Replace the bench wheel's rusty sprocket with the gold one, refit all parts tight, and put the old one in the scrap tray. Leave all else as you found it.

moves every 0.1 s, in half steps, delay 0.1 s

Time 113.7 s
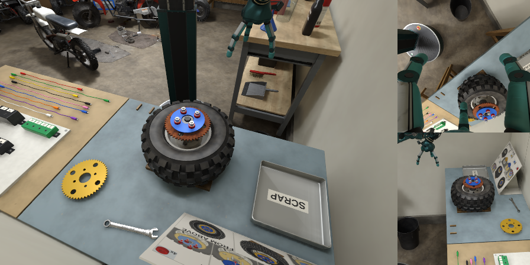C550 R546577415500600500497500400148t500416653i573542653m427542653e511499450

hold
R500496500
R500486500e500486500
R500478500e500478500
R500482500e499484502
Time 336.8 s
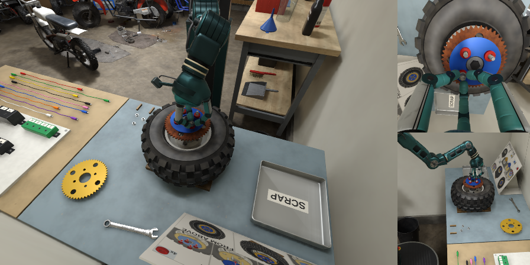C550 R496598344500600500575500566016t500482652i513508651m486508651e506553420

R500498497502606501500i502501500m499501500
R500498497500608500500t500500501i502501501m498501501
R500500497500608500500t500500501
R498498499502590501500
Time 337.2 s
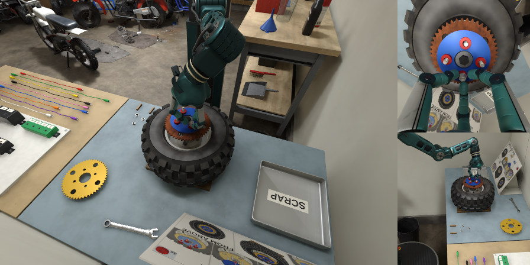C550 R496598344501600500599499490021t500480651i516509652m484509652e508541408

R499498502502562501500
R499498502500538500500
R499498502500520500500i501500500
R499500502500510500500
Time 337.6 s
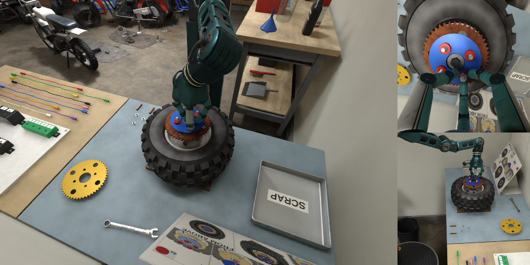C550 R495598343500600500582500442022t500480652i517510652m483510652e507528398

hold
hold
hold
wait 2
R501500498
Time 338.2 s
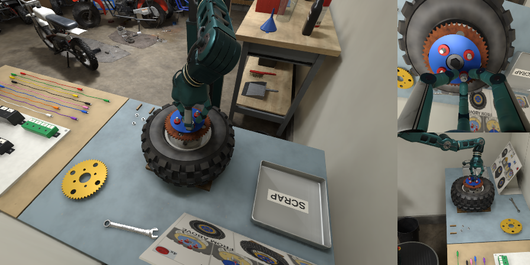C550 R495598344500600500579500439023t500480652i517510652m483510652e507526397

hold
hold
hold
R498500499500498500500t500504500i496498500m504498500
R497500500500496500500
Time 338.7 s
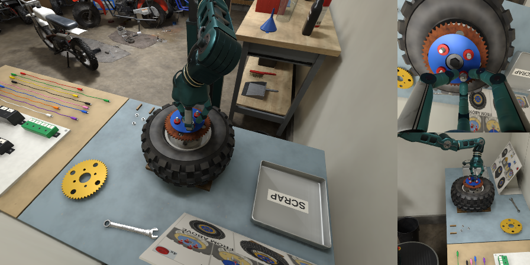C550 R495598343500600500579500439023t500480652i517510652m483510652e507525397

R499500502500496500500t500505500i496497500m504498500
R500502500500496500500t500504500i495497500m504497500
R500500500500494500500t500504500m504497500
R502500501500494500500t500505500i499500500m500500499
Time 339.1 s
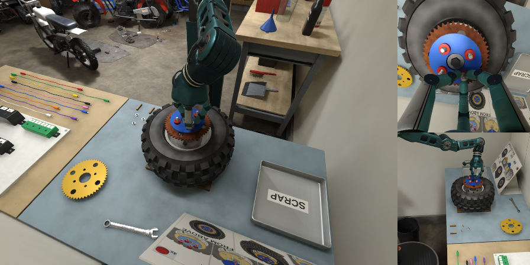C550 R495598343500600500581500441013t500486652i513507653m487507653e507526397

R502500501500488500500t500504498i494496496m506496496
R500500500500474500500t500510494i485491490m516491490
R501502498500444500500t500517489i477487484m524486484
R500500500500412500500t500517490i477487484m524486484
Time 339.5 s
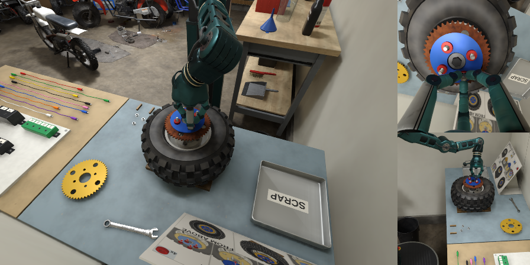C550 R495598343500600500587500451009t500488652i511506652m488507652e507531400

R502498501500396500500t500517490
R502500501500392500500m522487485
R502500501500392500500
R500500503498390499500
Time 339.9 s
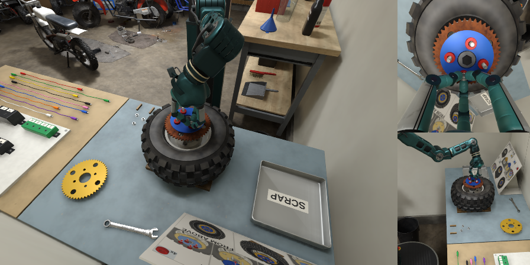C550 R495598343500600501598500522007t500489652i510506651m489506652e508546412

R500500503498390499500
R500500503498394499500
R500500503498418499500
R500500503498448499500
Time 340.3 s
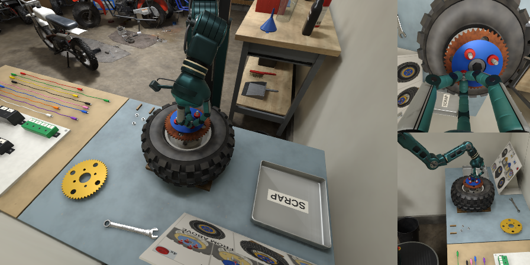C550 R495598343500600501550500587007t500488652i510506651m489506652e504555423

R500500503500470500500
R500500503501484498500
hold
hold
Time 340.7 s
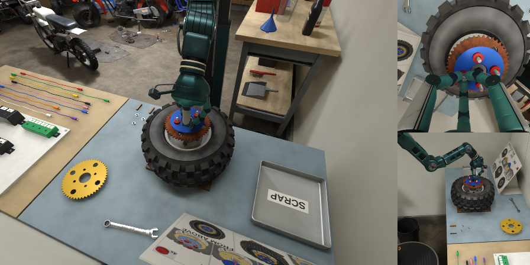C550 R495598343499600500524500597007t500488652i510506651m489506652e502556425

R500498503501504498500t500514492i482490489m518489488
R500498503500510500500t500505497i493496496m507496496
R502498501500522500500t500499500i501500500m499500500
R502498501501536498500t500499500
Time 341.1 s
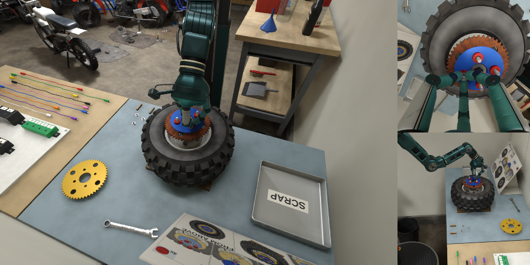C550 R495598343499600500527500596008t500488652i510506652m489506652e502556425

R500500503501566498500t500499500i501501500m499501500
R499502502500594500500t500499500i502501500m498501500
R501500498502604501500t500496499i504502500m496502500
R501500498502606501500t500496499i504503500m495503499
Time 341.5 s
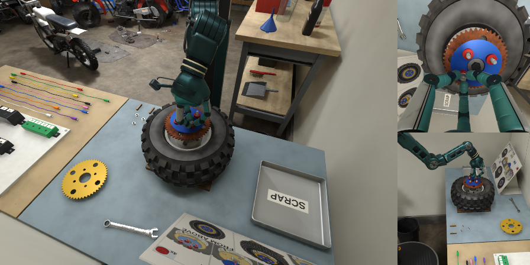C550 R495598344501600500568500573013t500484653i512507652m487508652e505554421

R501500498500606500500t500496500i504502500m496502500
R501500498500608500500m498501501
R500498497502606501500m500500501
R498498499502602501500
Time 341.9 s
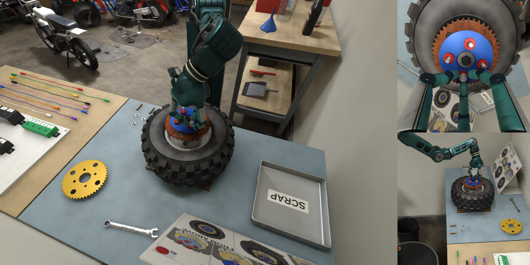C550 R495598344501600500600499500023t500480652i516510652m482510652e508543409

R500498500502578501500i501500501
R499498502502550501500
R499498502500528500500
R499500502500514500500
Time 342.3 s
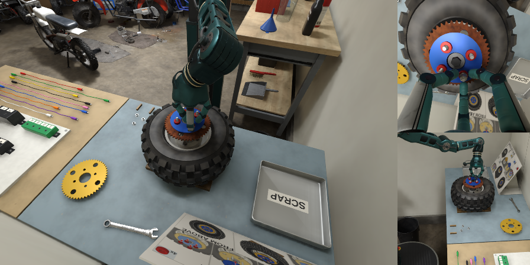C550 R495598343500600501583501444024t500480652i518510653m483510653e507527398

hold
hold
hold
R501500498498498499500t500504501i495497500m505497500
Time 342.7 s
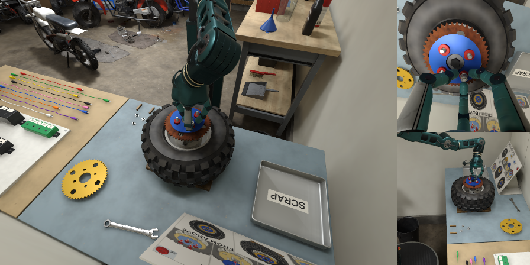C550 R495598344500600501579501439024t500480652i518510653m483510653e507525396

R501500498498496499500
R500500500500496500500t500505500i495497500m505497500
R500500500500496500500t500506499i495497499m505497499
R502500501500494500500t500506500i495497500m501499500
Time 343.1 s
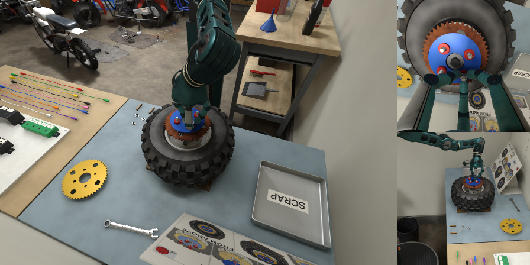C550 R495598343500600500580500440014t500484653i513508653m487508653e507526397

R502500501500494500500t500501500i498499499m502499499
R500500500500488500500t500507496i490494494m511494494
R500500500500474500500t500513492i482490488m520488488
R500500500500440500500m519489488
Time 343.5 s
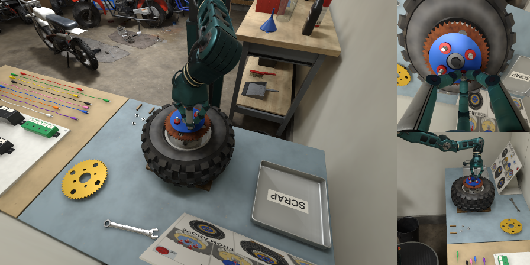C550 R495598343500600500584500445010t500487653i511507653m488507653e507528399

R500500500500408500500
R502498501500394500500t500513493i482490489
R502498501500392500500t500515492i480489487m520488487
R502500501498390499500t500517490i479488485m522487484
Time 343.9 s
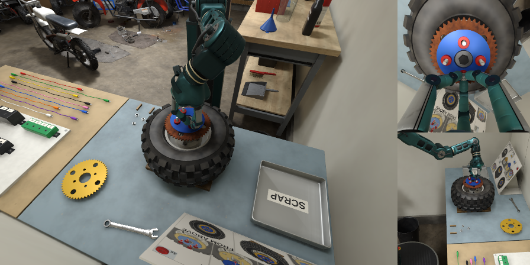C550 R495598343501600501600499503008t500488652i510506652m489506652e508543409

R502500501498390499500t500518489i478487484m523487483
R502500501497392500500
R502498501497396500500m523487484
R502498501498420499500
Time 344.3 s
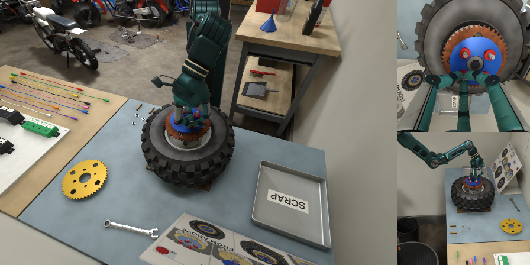C550 R495598343500600501565500576007t500488652i510506652m490506652e505554421

R500498500500450500500
R500498500500472500500
R502498501500486497500
R502498501500494497500
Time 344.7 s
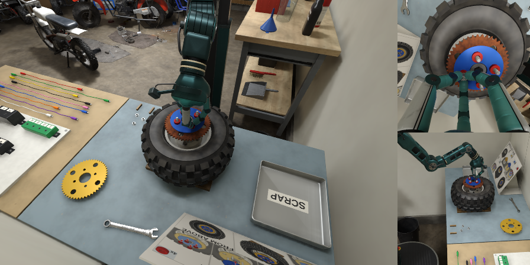C550 R495598343499600500526500596007t500488652i510506652m490506652e502556424

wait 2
Rt500512494i484491490m516490490
Rm516490490
R502498501500502500500t500506497i492495495m508495495
R500498500500506500500t500501500i499500500m501500500
